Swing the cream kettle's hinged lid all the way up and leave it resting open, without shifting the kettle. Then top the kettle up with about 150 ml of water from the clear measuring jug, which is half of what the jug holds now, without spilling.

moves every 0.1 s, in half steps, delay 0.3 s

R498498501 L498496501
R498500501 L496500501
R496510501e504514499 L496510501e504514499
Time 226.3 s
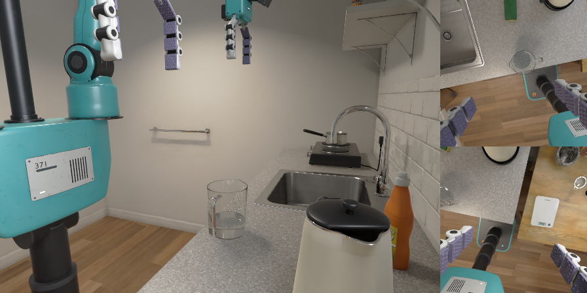C510 R475488347500600500460500408116e382385379 L515474446500600500460500408116e413384464

R496524501e504530499 L496526499e504530499
R496542501e504546499 L498542499e504546499
R498554501e508554498 L498554499e506554498
R498564499e512556497 L498562501e508556498
R498560499e510556497 L498560501e508556498
R498556499e506556498 L496556501e506554498
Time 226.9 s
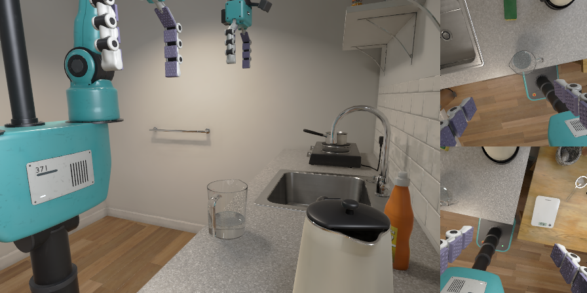C510 R475493348500600500460500408116e383391379 L515480446500600500460500408116e414390464

R496550501e504554499 L496550501e504554499
R496548501e504554499 L496546501e504554499
R496548501e502554499 L496546501e504554499
R498550501e506554498 L498550499e504554499
R498550501e506554498 L498550499e506554498
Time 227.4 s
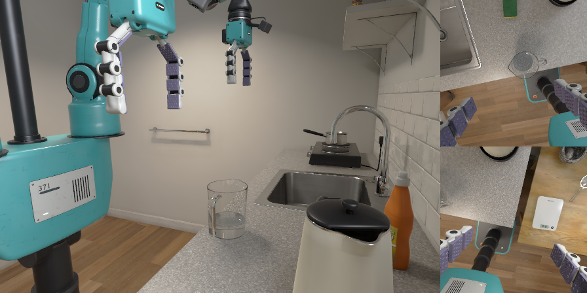C510 R475506347500600500460500408116e383402379 L515492446500600500460500408116e414401464

R498550501e504554499 L498550499e506554498
R498548501e504554499 L498548501e504554499
R498548501e504554499 L496548501e504554499
R496544499e502554499 L496544501e502554499
R498538499e498554501 L496538501e500554500
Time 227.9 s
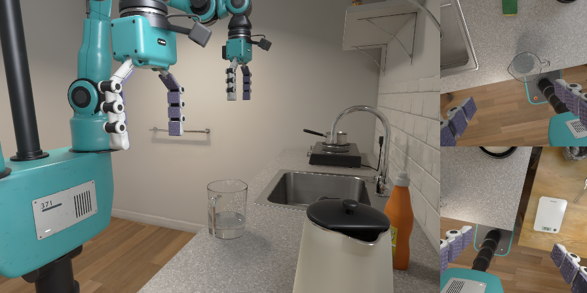C510 R475517347500600500460500408116e383413379 L515503446500600500460500408116e414412464

R498524499e498538501 L498524501e500540500
R498510501
hold
R496498501
hold
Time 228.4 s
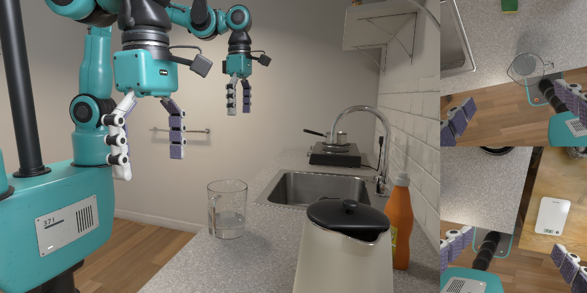C510 R475525347500600500460500408116e382423379 L515512446500600500460500408116e413421464

hold
R510494499499502498460 L504502486496506499460
R524490497497502497460 L513506473493512496460
R544486494494504495460 L526514453486520496460
R558484492494504493460 L535518440483524492500
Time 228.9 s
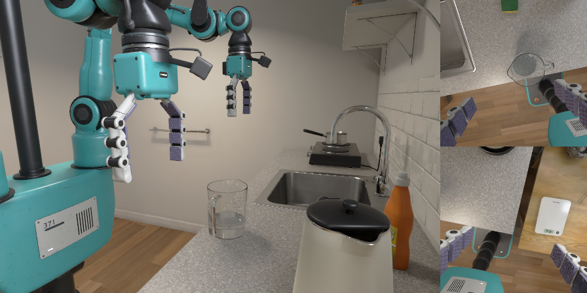C510 R475525347500600500460500409116e383422379 L515512446500600500459500409116e414421464

R573480492493506491468 L543522425479530492460
R581476493493506490500 L545524418476534490460
R584476495490508488500 L547524411473536487460
R587476498490508488500 L547524410473536487460
R585478499492508488500 L546522408473536485460
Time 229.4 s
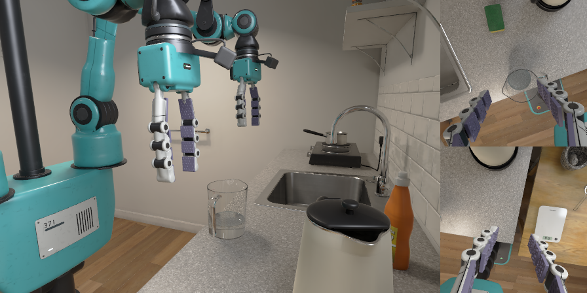C510 R488522346504600496456498410046e389424378 L523516433503599487443491418072e421423462

R587478500492506488500 L544522406473534485469
R588478502494506487500 L543520404472534483500
R587480504492506486500 L541520405472534481500
R587482506494506485500 L539518405473534479500
R586484509494506485500 L539520404473532479500
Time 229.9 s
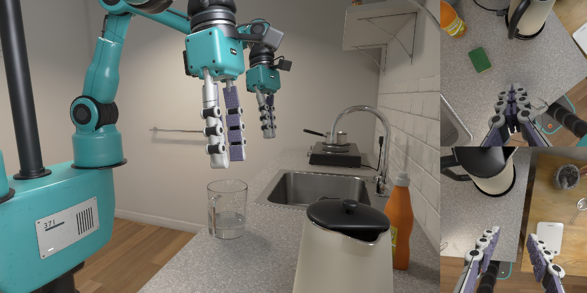C510 R507518346512599490452497413046e399428377 L533522414507594468423484438000e431427459

R588488510494506485500 L536518402472530477500
R588492510494506485500 L536520400472530477500
R589500512494506485500 L534520401472530475500
R584506511496506485500 L532520401474528474500
R573516508496504487500 L530520408474524476500
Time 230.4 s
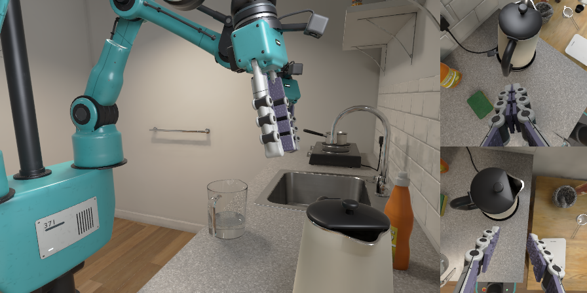C510 R526515348521597484447497415046e409433377 L542527394511585448409488460000e441432454

R560524506497504490500 L524520416479522479500
R540526501498502492500 L516520433483516484500
R523524500 L510518447488512487500
R508516498 L503510468
hold
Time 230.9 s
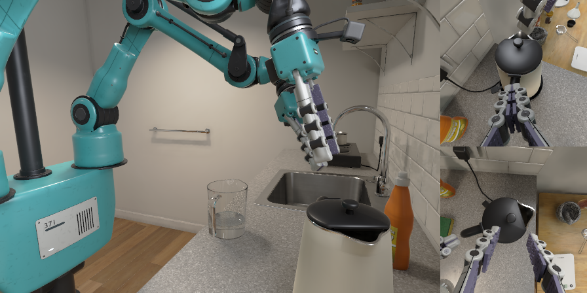C510 R541519349527594481444499417046e419440377 L548532375513573433402497478000e451439449

L497498497
hold
hold
hold
hold
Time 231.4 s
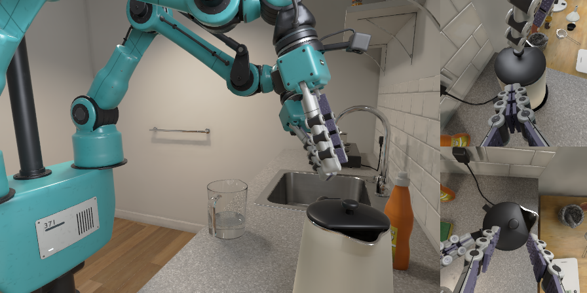C510 R542521349529594481444500417046e420441377 L549534371514571431402500481000e453441447

hold
R496494499 L496494499
R496492499 L494492500
hold
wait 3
R501510498 L500514500
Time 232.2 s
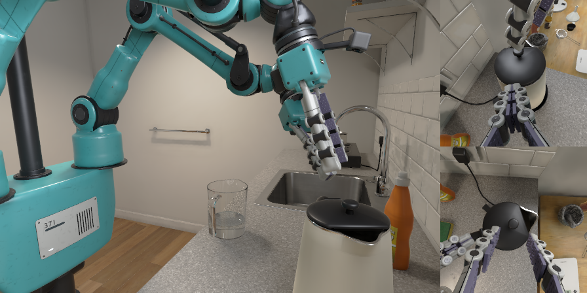C510 R542521349529594481444500417046e420441377 L549533371514571431402500481000e452441447

R507524496 L500528500
R512542492 L500540500
R518554491 L500540500
R518558489 L498534501
R516556489 L496524501
R510544491 L496518501
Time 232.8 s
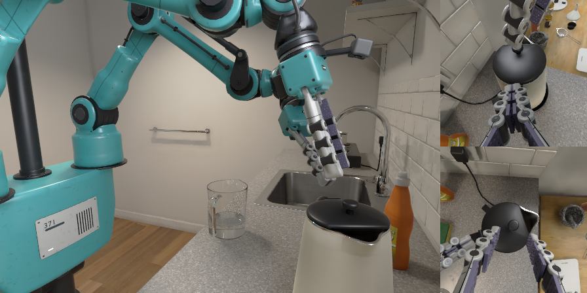C510 R544526348529594481444500417046e423443376 L549538371514571431402500481000e455443447

R507532494 L496512501
R503516497
hold
hold
R498498501500500500466
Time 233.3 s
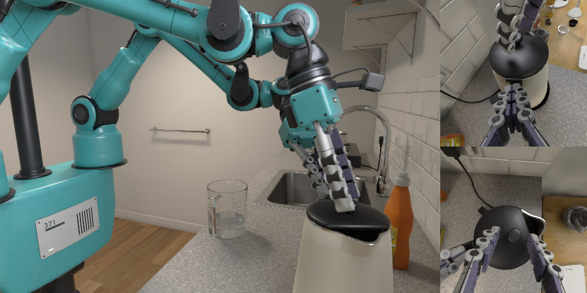C510 R547536346529594481444500417046e427448375 L549542371514570430402500481000e457445446

hold
hold
hold
hold
hold
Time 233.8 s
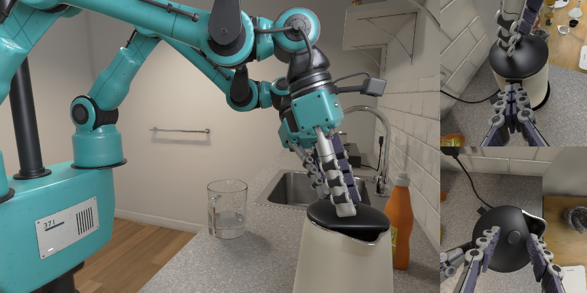C510 R547537346529594481444500417033e428448375 L549542371514570430402500481000e457445446

R500496500
R500494500496500501500
R501492502492500500500
R499488504486500502500
R500484506480500502500
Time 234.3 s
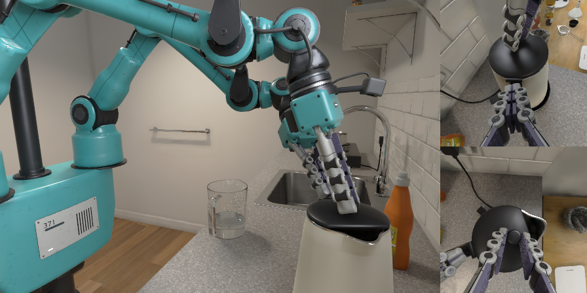C510 R547537346529594480444500417022e428449375 L549543371514570430402500481000e457445446

R498478507473500501500
R498476509471500502500
R498482509481500499500
hold
hold
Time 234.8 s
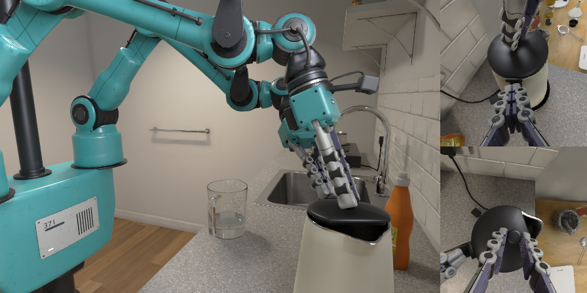C510 R547534347527590467444486418022e428448379 L549542371514570430402500481000e457445446

R498494501502500499500
hold
hold
hold
L498496499
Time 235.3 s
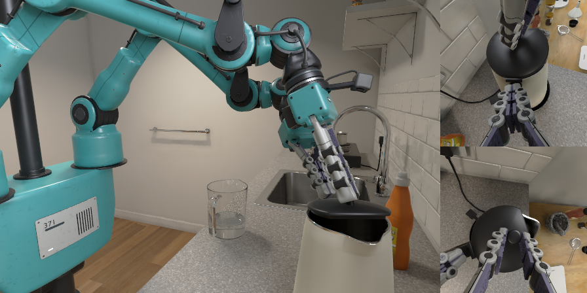C510 R547534348527589463444483419022e428448380 L549542371514570430402500481000e457445446

L498482501
R499492502498500499500 L495464512
R497490505491500498506 L492446529
R496486509484500501500 L493436556
R498482513479500500500 L501432577502500499540
